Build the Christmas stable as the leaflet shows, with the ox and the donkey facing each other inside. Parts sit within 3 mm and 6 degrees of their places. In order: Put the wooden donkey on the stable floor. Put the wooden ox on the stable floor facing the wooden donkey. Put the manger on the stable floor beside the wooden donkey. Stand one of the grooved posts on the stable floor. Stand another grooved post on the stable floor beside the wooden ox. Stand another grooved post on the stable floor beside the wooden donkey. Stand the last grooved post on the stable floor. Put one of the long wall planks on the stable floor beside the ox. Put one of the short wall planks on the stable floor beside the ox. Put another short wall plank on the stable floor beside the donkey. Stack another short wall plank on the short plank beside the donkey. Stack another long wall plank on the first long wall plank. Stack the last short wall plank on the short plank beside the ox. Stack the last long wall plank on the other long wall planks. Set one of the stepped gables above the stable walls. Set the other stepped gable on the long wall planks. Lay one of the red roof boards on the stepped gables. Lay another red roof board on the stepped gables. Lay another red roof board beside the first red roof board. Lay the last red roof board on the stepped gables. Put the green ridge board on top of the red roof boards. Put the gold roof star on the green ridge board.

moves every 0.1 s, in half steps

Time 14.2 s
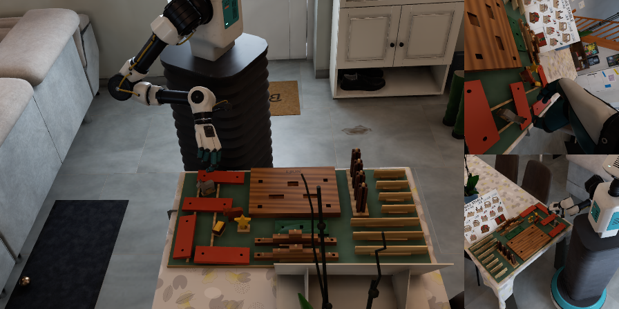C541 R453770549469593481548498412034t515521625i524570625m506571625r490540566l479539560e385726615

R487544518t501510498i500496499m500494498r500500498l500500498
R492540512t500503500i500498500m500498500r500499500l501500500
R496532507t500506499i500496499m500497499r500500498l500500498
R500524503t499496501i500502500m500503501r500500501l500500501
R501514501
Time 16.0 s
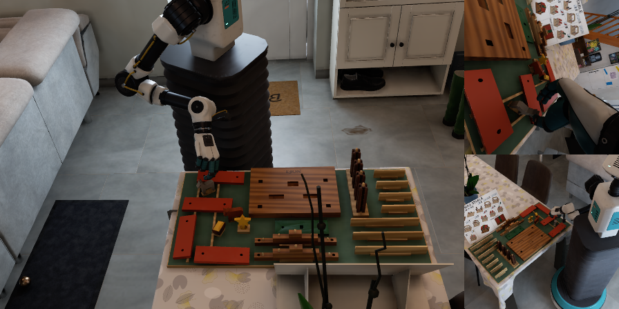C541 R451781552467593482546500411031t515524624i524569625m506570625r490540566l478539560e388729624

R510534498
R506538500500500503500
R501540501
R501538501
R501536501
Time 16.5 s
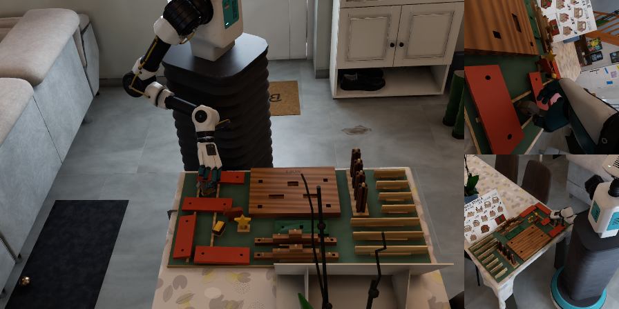C541 R452792551466592483545500411031t515524624i524569625m506570625r490540566l478539560e394733628

R503530500
R503518500
hold
hold
Rt500505500i500496500m500495500
hold
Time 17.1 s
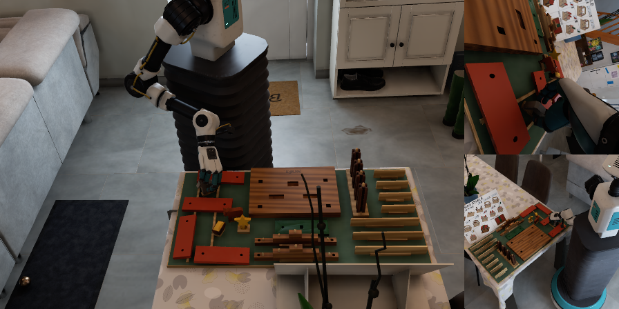C541 R452796551466592483546500411031t515524624i524569625m506570625r490540566l478539560e395734629

Rt500505500
Rt500504500i500496500m500495500
Rt500504500m500495500
Rt500504500i500496500
Rt500504500i500496500m500495500
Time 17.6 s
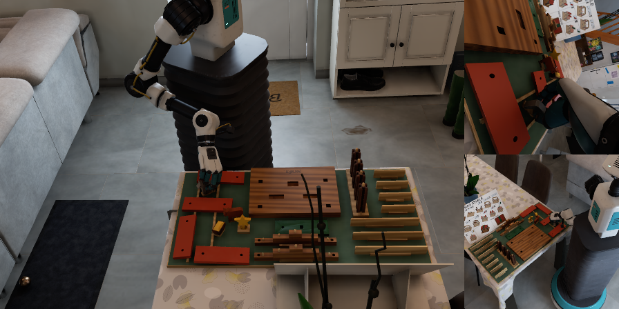C541 R452796551466592483546500411015t515532624i524562625m506561625r490540566l478539560e395734629

Rt500504500i500496500m500495500
Rt500501500i500501500m501500500
Rt501507498i500499500m500499499l501500499
Rt501512496i499497499m500496498r500500497l501500497
Rt501515495i499493498m499493497
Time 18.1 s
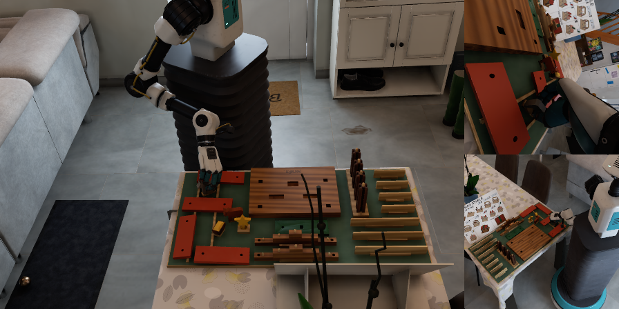C541 R452796551466592483546500411013t515534624i524562626m506561626r490540565l479539559e395734629

Rt501513496r500500497
Rt501513496i499492497m499491496r500500497l501500497
R501494501
R501480501i499493498r500500497
R504468501r500501497l500500498
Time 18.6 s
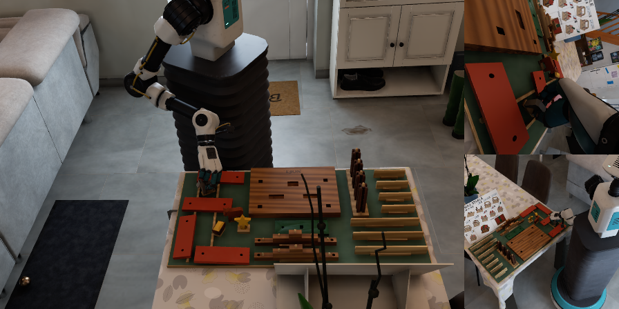C541 R451794551466592483546500411011t515534624i524561625m506559625r490540561l479539555e394733629

R504464501
R504468501
R503480500r500501498l500501498
hold
hold
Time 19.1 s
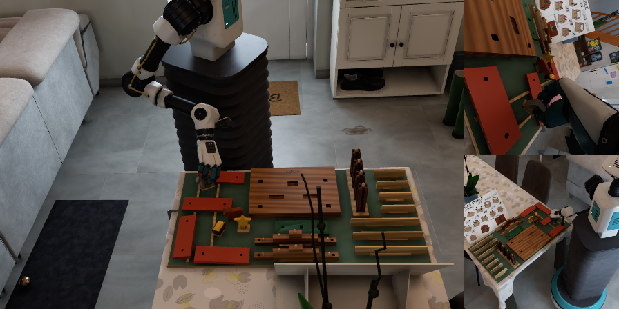C541 R452789551466592483546500411011t515534624i524561625m506560625r490541557l478540551e393732628

Rr499501499l500501499
hold
R504482501
R506458500500496500500
R511442499500490500500
R517444496500480500500
R525458496500470500500
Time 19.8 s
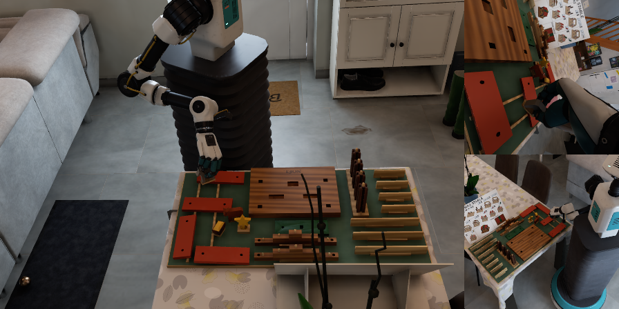C541 R453780551467592480551500414011t515534624i524561625m506559625r490542556l478541551e389730624

R534474493500458500500
R539490492500450500500
R542498492500444500500
R545502492500442500500
R543502491500442500500
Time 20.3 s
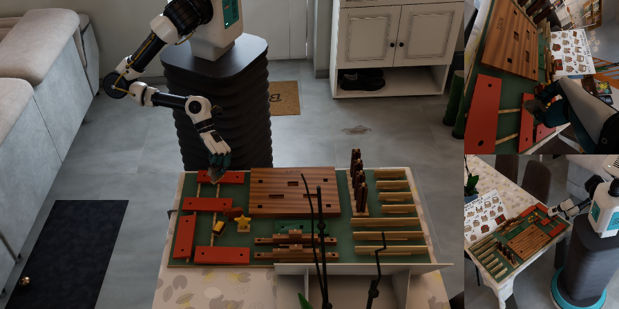C541 R462777548478592468583500444011t515534624i524561625m506559625r490542556l478541551e381721609

R545502489500442500500
R543502491501444499500
R545502489501444499500
R545502489501442499500
R545504489500444500500
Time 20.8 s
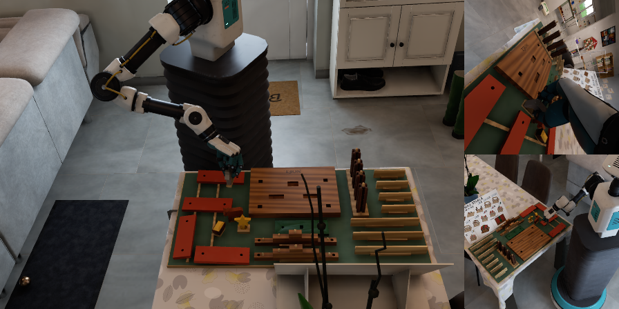C541 R473778545497592462600500491011t515534624i524561625m506559625r490542556l478541551e379707585

R545502489500444500500
R542502489501448499500
R538502488501452499500
R533502490500456500500
R531500490500458500500
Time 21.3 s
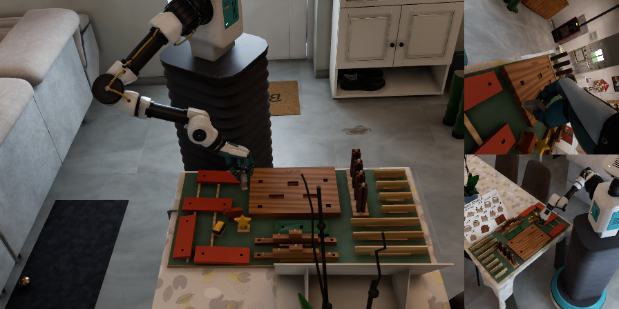C541 R483779542514592464594500535011t515534624i524561625m506559625r490542556l478541551e385703571

R529500491500462500500
R529500491500462500500
R532502491501460501500
R535500491501454501500
R539500490501450501500
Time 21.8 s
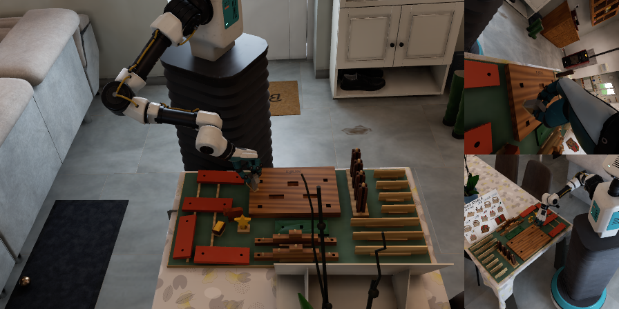C541 R491780540524593471576500565011t515534624i524561625m506559625r490542556l478541551e393710567

R542500489500446500500
R543502488501444499500
R545502487500442500500
R546502485501442501500
R545502487501442501500
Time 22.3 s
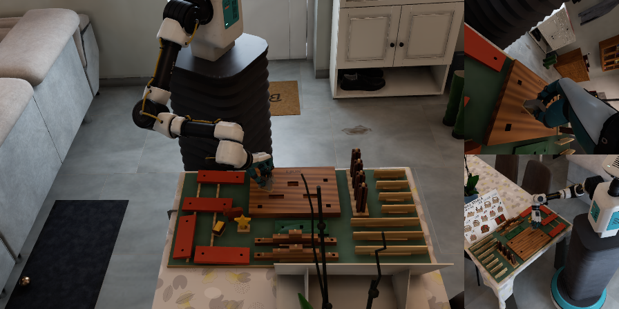C541 R500781537535592484542500591011t515534624i524561625m506559625r490542556l478541551e417729568

R539506487500448503500
R533514490499454501500
R524524495499466501500
R514532496499480501500
R506530500499490501500
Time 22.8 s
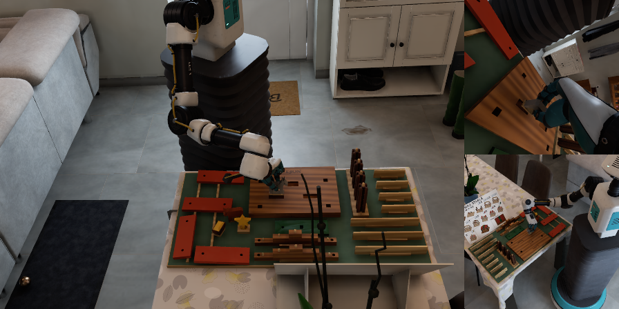C541 R510786535538592500503499600011t515534624i524561625m506559625r490542556l478541551e442736568

R501516501
hold
R499498501
hold
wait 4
R497496503
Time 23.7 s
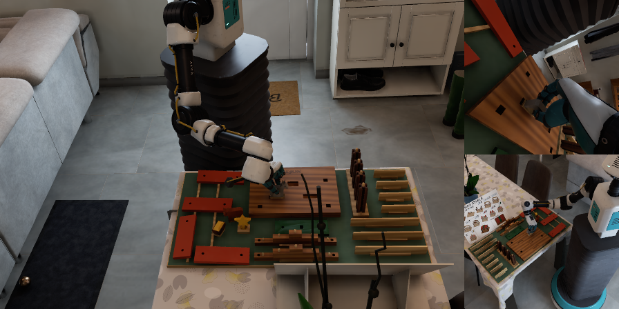C541 R510788535538593500501499600011t515534624i524561625m506559625r490542556l478541551e444736569

Rt500513496i498492498m500493497r500501499l500501500
hold
hold
R497496506500496500500
R498496509500494503500
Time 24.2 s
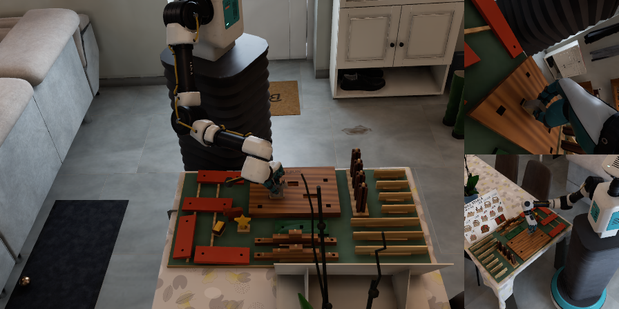C541 R509788535538593501500499600011t514534624i523560625m506560625r490543556l478542551e443736569

R498498509
hold
R500502503
R500506503
R500508503
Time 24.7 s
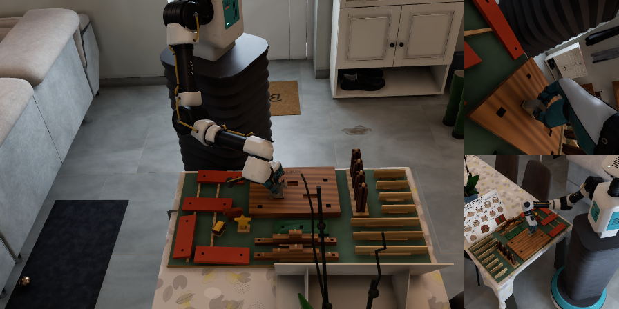C541 R509789536537593501499499600011t514534624i523560625m506560625r490543556l478542551e444737570

R499508501
R499506501
R500504503
R500502503
hold
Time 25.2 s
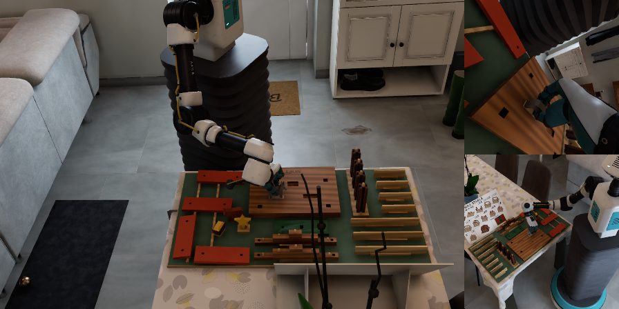C541 R509791536537593501499499600011t514534624i523560626m506559625r490543556l478542551e445737570

hold
Rt501510497i500495498m500495498
Rt500503499i500498499m500498499
Rt500499500i500501500m500501500
Rt500497500i499503500m500503500
Rt500495500i500505500m500505500
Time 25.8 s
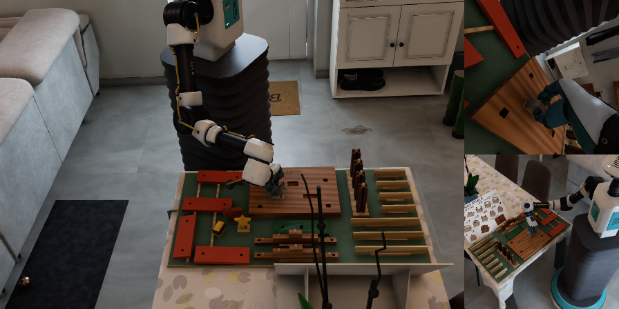C541 R509791536537593501499499600016t514531624i523562625m506561625r490543556l478542551e445737570

R501496501t501494500i500507500m500507500r500498504l501498503
R501496501i501505500r500499504l500499503
Rt501498500m500503500r500498507l500499504
Rl500499502
R500496503r500500504l501498504
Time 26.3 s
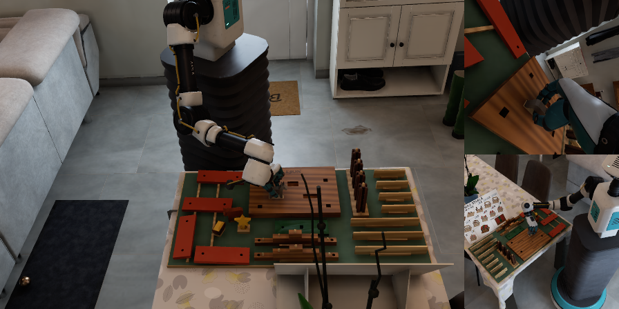C541 R509791536537593501499499600027t515526624i524568625m506567625r490540563l478540555e445737570

R500492503i500499500r500500502
R500472503r500500502l501499503
R500448503r500500502
R499430501l500500502
R497424500r500500501
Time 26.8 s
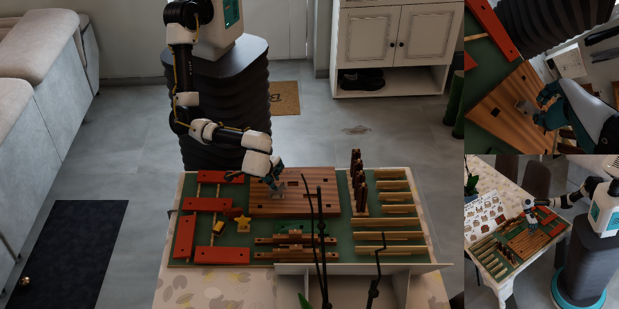C541 R509781536537593501499499600026t515526624i524567625m506567625r490541566l478539559e442736568

R487424496500498497500
R474432490
R454450480500496494500
R433470469501494493500t500498500i500503500m500502500
R410492459501492490500
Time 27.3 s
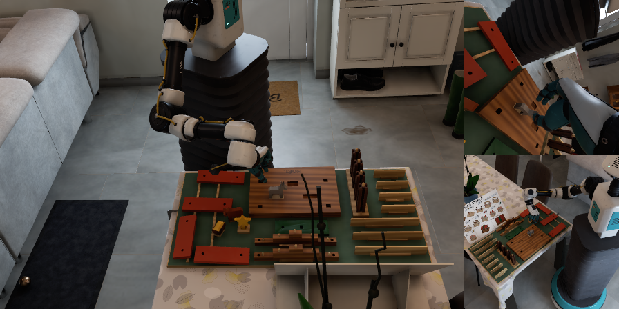C541 R498769530540591502495500600028t515525624i524568625m506568625r490541566l478539560e428726560

R396508451501492487500
R394522450501492487500
R404532454499492489500
R423546466500494492500
R448556477500496494500
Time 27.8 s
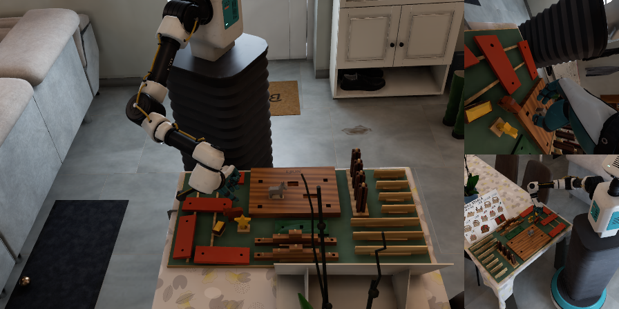C541 R475777519549587505489500599031t515524624i524570625m506569625r490541566l478539560e413714555

R473554489
R490544496
R497524500
R499510501
hold
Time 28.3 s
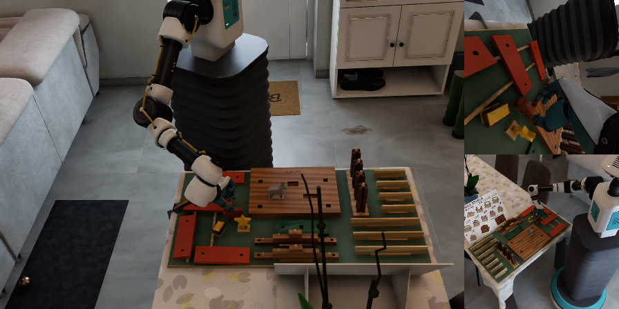C541 R472786518550587506488500599031t515524624i524570625m506569625r490541566l478539560e418719557

hold
hold
R501508501500498500500
R501520501
R502526504
R502522504
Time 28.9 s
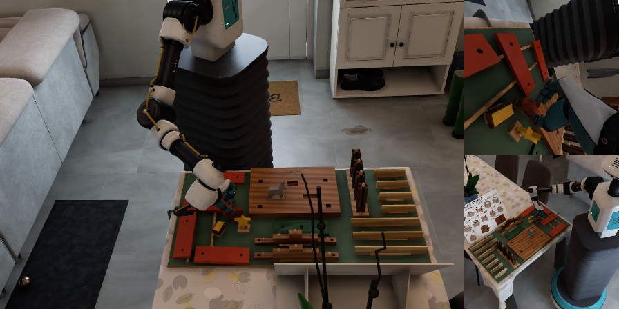C541 R472789518550587506488500599031t515524624i524570625m506569625r490541566l478539560e421721558

R500518503
R501516501
R501516501
R502516504
hold
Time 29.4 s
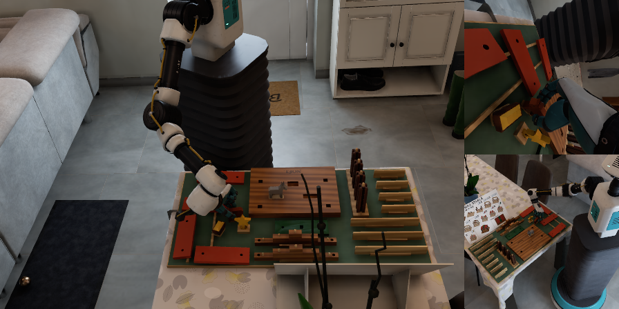C541 R472795518550587506488500599031t515524624i524570625m506569625r490541566l478539560e424724558

R501500501
hold
Rt500506500i500495500m500495500
hold
Ri500495500m500495500
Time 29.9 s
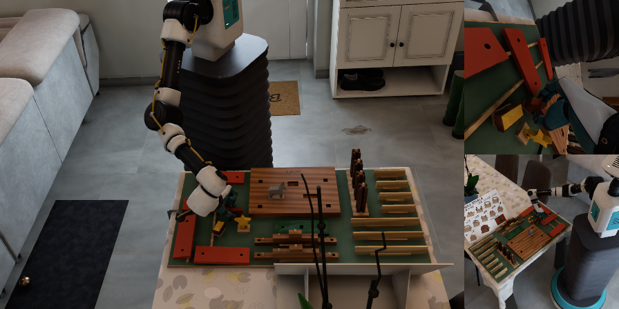C541 R472795518550587506488500599023t515528624i524566625m506566625r490541566l478539560e425724559

Rt500505500i500495500m500495500
Rt500504500i500495500m500495500
Rt500504500i500495500m500495500
Rt500505500i500495500m500495500
Rt500502499i500499499m500499499
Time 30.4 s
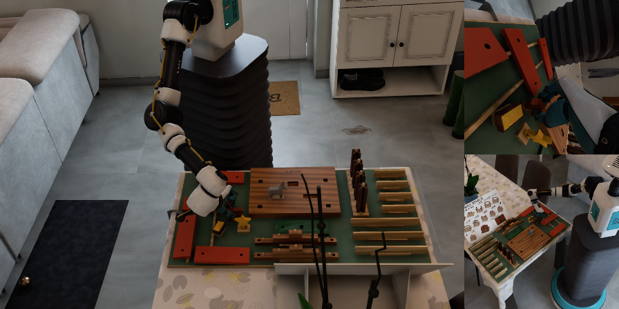C541 R472795518550587506488500599014t515532625i524560626m506560626r490541566l478539560e425724559

Rt501507498i499498499m500497498r500500499l501501499
R500498503t501513496i499495498m500495497r500500497l501501497
Rt501515495i499493498m500493497
Rr500500497l501500497
Rr500500497l501500498
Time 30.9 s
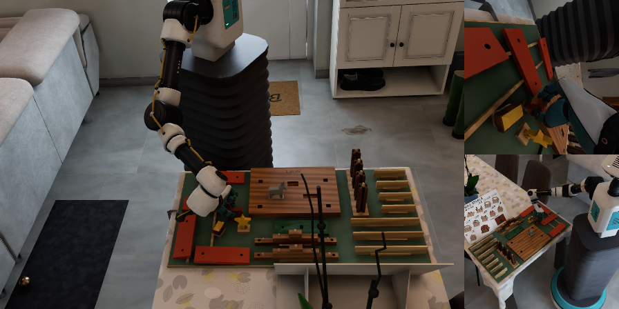C541 R472795518550587506488500599011t515534624i524560625m506560625r490541563l479540557e425724559

Ri499492498l501500498
Rr500500497l500500498
hold
R501494501r500501497l500500498
R500492500
R500486500
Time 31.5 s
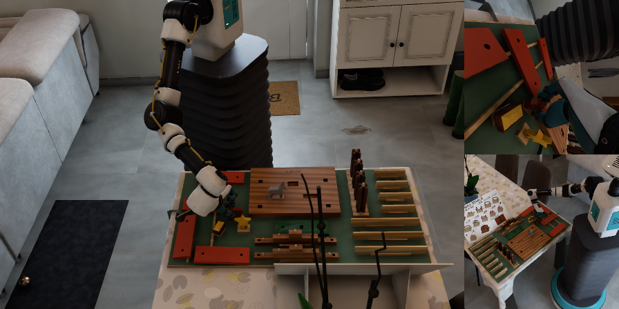C541 R472795518549587506488500599011t515534624i524560626m506560625r490541559l479540553e425724558

R500480503r500501498l500501498
R500474503
R500470503
R500470503r500501499l500501499
R500472503
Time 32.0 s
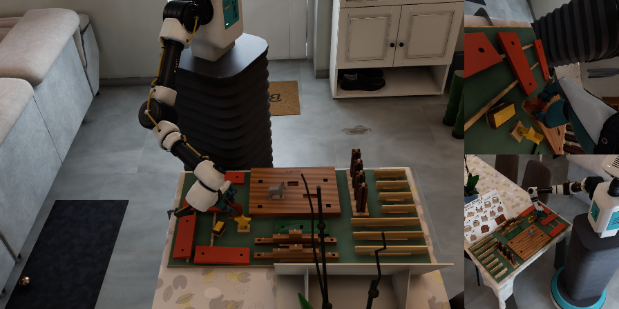C541 R472790518549587506488500599011t515534624i524560626m506560625r490542557l478541551e421721558

R502478504
hold
R500494503
hold
hold
R506470503
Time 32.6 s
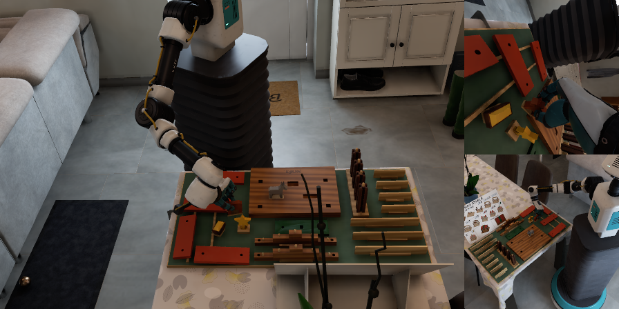C541 R472787518550587506488500599011t515534624i524560626m506560625r490543556l478541551e419720557

R512442505
R532422510500502500500
R552418517500504500500
R582422523501506501500
R600434526501508501500
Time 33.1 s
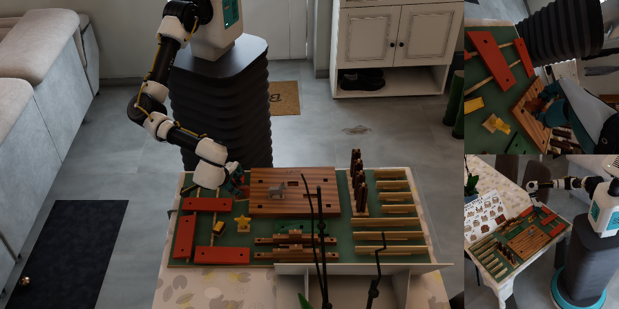C541 R482770520549587505490500599011t515534624i524560626m506560625r490543556l478541551e415715554

R615452531501510501500
R622466532501510501500t502514496i498493497
R623478534501510501500
R623488534500510500500
R621506534500510500500
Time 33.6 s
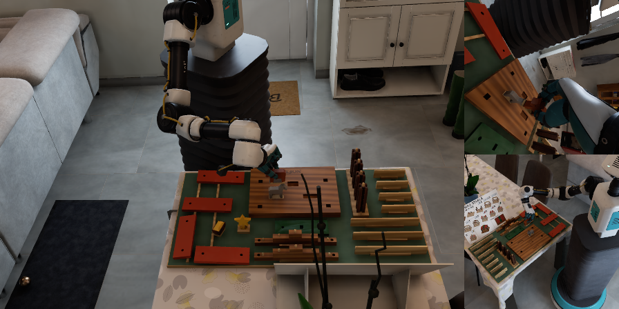C541 R512763528548588502499499600011t515534624i523560625m506560625r490543556l478541551e438727558

R612524531501508501500
R596546528501508501500
R578564522500506500500
R552580514497506500500
R530582508497504500500
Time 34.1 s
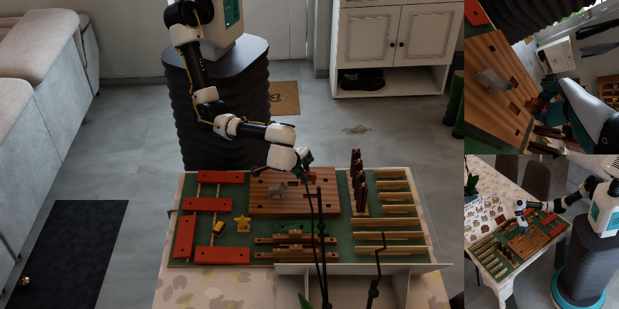C541 R535776533547588500504498600011t515534624i523560625m506560625r490543556l478541551e463733568

R512568505
R504548504
R500524503
R499508504
hold
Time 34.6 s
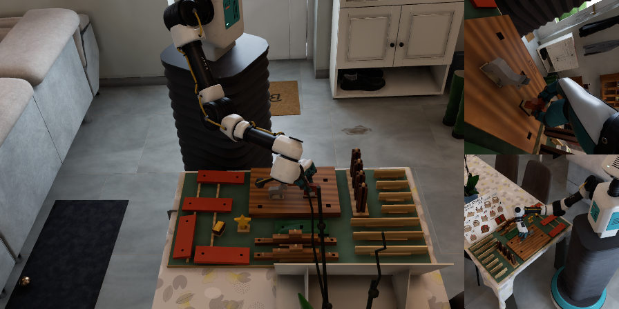C541 R537788534547588499505498600011t515534624i523560625m506560625r490543556l478541551e467733570

hold
hold
R499498501497500497500
R499498501496498496500
R499502501
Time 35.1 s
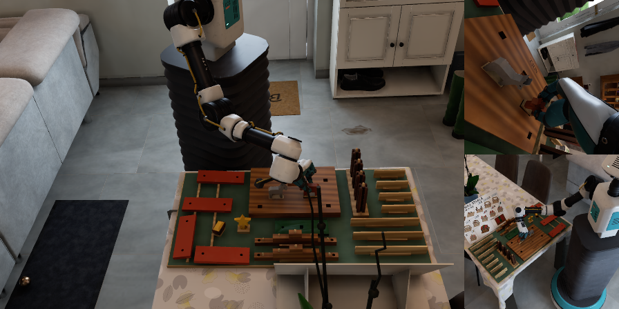C541 R536788534549587498505500600011t515534624i523560625m506560625r490543556l478541551e466734571

R499504501
R500506503
R500506503
R500508503
R499506501
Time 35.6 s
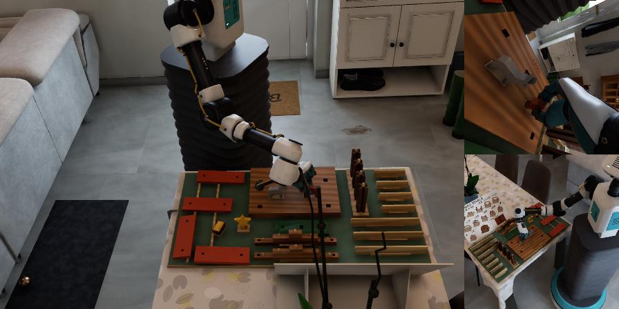C541 R537791534549587498504500600011t515534624i523560625m506560625r490543556l478541551e467734571

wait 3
Rt501507498i500496499m500497499
Rt501500500i500500501m500499500
Rt500498500i500502500m500502500
Rt500496500i500504500m500504500
Rt500494500i500506499m500506500r500499502l500499501
